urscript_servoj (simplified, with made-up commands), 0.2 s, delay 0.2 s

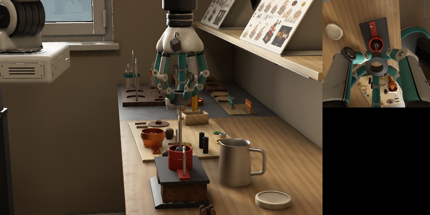R joints 39 32 91 0 57 -157, 516 -364 252, 1 0 -100, -47 88 0, 43, tips 0 -30 146, 29 -9 146, 18 24 146, -17 24 146, -27 -9 146. Torso joints 761. Base. Camera 471 -1559 488, 0 97 -22, 100 0 -1
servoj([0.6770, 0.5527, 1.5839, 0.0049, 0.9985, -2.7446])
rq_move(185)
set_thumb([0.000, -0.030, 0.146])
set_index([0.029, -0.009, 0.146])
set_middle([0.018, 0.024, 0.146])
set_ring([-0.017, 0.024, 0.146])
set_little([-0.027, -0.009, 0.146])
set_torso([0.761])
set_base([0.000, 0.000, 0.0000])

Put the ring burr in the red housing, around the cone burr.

servoj([0.6761, 0.6019, 1.6011, 0.0047, 0.9333, -2.7352])
rq_move(208)
set_thumb([0.000, -0.018, 0.141])
set_index([0.010, -0.003, 0.138])
set_middle([0.009, 0.008, 0.138])
set_ring([-0.007, 0.010, 0.138])
set_little([-0.012, -0.005, 0.139])
set_base([0.000, 0.000, 0.0002])
